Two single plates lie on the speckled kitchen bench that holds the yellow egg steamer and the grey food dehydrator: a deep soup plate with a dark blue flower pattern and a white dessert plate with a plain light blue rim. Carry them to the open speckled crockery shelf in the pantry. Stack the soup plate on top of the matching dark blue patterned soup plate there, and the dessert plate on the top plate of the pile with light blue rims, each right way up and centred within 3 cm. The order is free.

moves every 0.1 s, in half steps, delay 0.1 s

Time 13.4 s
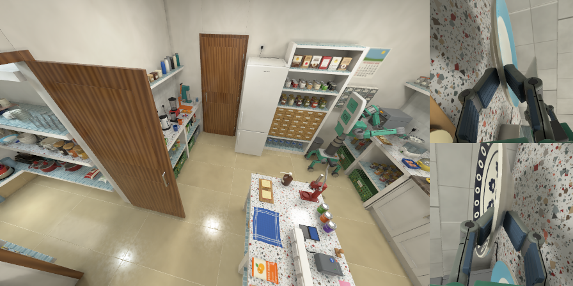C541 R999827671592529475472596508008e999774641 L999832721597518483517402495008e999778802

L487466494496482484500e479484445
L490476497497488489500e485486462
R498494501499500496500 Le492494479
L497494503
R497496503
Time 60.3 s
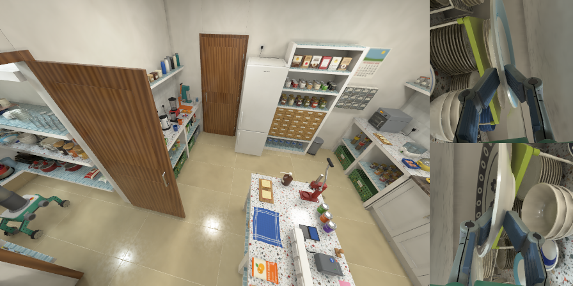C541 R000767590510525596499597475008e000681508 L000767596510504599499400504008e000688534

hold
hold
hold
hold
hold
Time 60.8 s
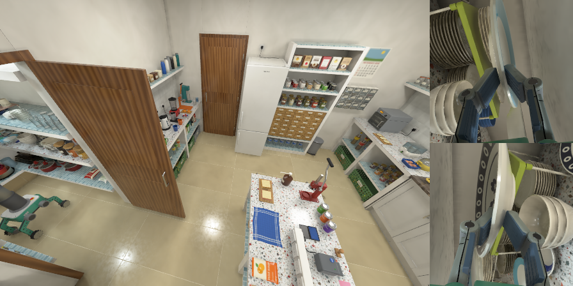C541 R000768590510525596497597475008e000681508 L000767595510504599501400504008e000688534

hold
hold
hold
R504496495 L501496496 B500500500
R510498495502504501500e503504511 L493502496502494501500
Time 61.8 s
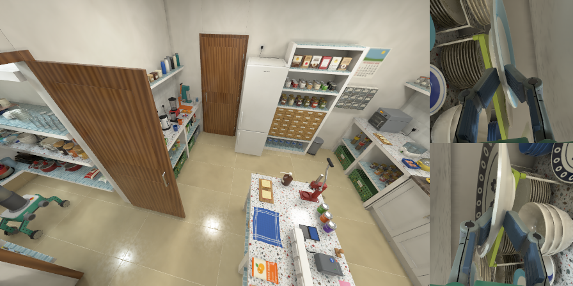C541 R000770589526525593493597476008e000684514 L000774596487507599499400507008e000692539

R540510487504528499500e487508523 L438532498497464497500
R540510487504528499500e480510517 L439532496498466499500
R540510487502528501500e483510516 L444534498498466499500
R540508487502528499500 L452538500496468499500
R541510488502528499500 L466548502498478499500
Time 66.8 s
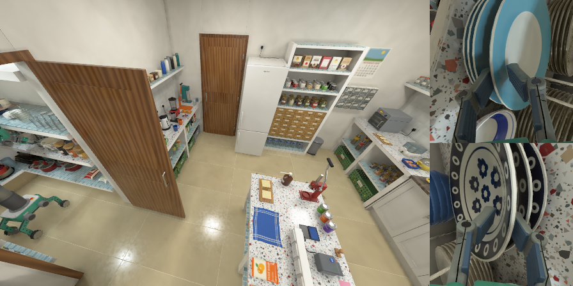C541 R000815603547570554454571447018e000707542 L000816613464569563467428561017e000712561

R499494496489500509500 L501494496486500491500
R497494495488500511500 L502494494481500488500
R494492492488500511500 L505494491479500487500
R493490489 L505492489483500488500
R490492486498500501500 L507494485490500493500
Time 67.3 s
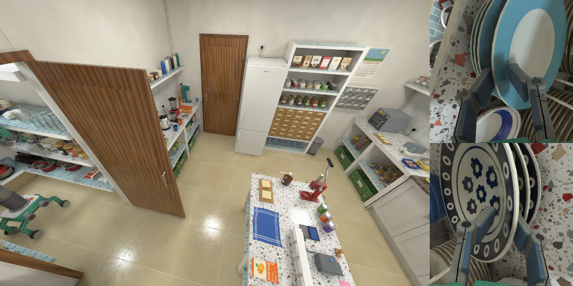C541 R000814602540579546449561440018e000706539 L000815612471582550460442571017e000712560

R487496481e499504504 L508498481
R487498481502500499500 L511496476
R487502479 L515492471
R484496476505500497500 L518482462503500503500
R479484473506500495500 L518468449508500507500e522478488
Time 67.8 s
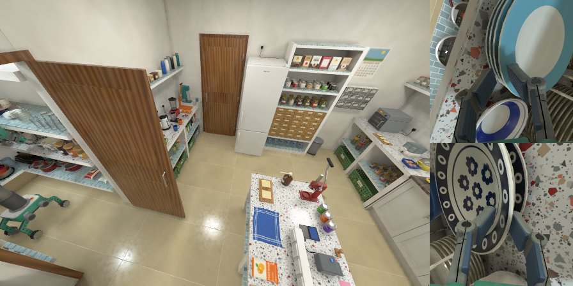C541 R000814597541577548449563441017e000705539 L000814606472582549460443572017e000709558

R476478468506500494500 L519456437512500508500
R475478467506500494500 L522450429514500509500
R480488475506500494500 L519452437514500509500
R493504489506500495500 L514464454511500505500
R503516503 L508480475505500504500
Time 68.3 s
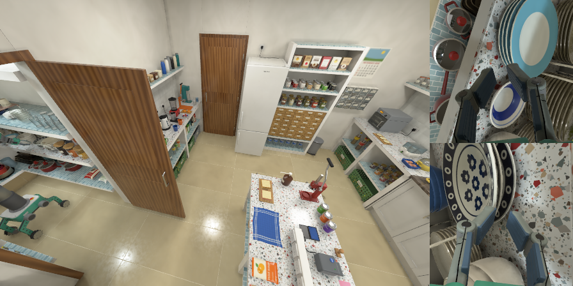C541 R000811591546572552453569445017e000702538 L000802590467573559464432564017e000699550

R511520512 L503492490
R514520515
R512518514 L501498498
R510512507
R506504502
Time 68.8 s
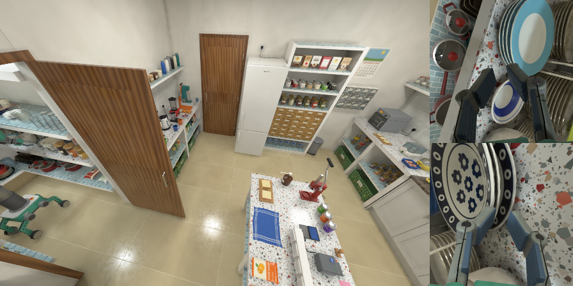C541 R000817595546572552453569445017e000706542 L000802589466573559465432564017e000698549

R499494498
R495486490e503498497
R487474475e502488488
R477458459e497472474
R470444449e495462463 L499496498
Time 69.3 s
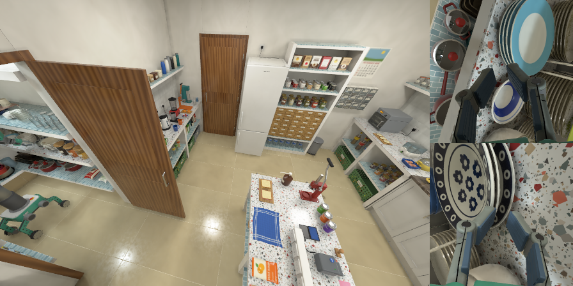C541 R000812591545572552453569445017e000702538 L000802589466573559465432564017e000698549

R466438441499502502500e495458456
R470444447e497464461
R480460464498500499500
R489478480498500499500
R497490491
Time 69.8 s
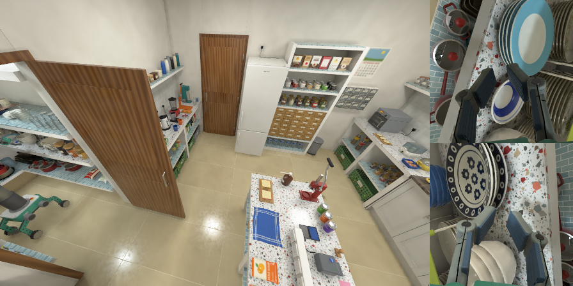C541 R000800580545573552453569445017e000694529 L000802589466573559465432564017e000698549

hold
hold
R499498498
hold
hold
hold
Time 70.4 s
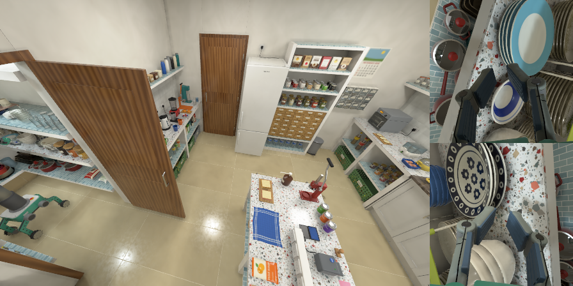C541 R000800579545573551453569445017e000693528 L000802589466573559465432564017e000698549

hold
hold
hold
hold
hold
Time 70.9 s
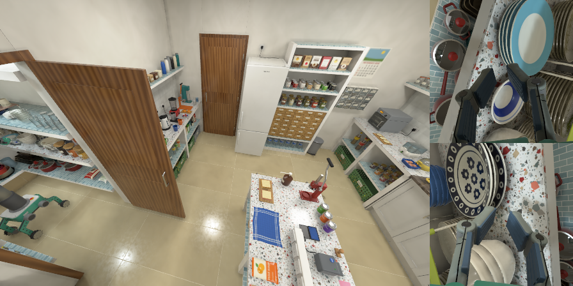C541 R000800579545573551453569445017e000693528 L000802589466573559465432564017e000698549

hold
hold
hold
hold
hold
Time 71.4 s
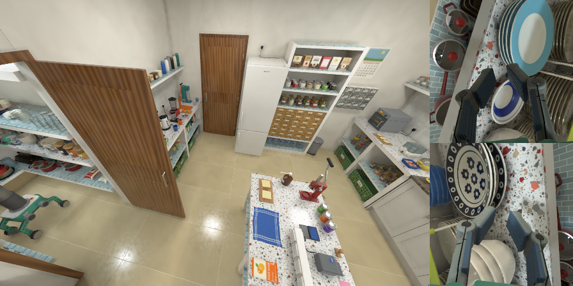C541 R000800579545573551453569445017e000693528 L000802589466573559465432564017e000698549

done
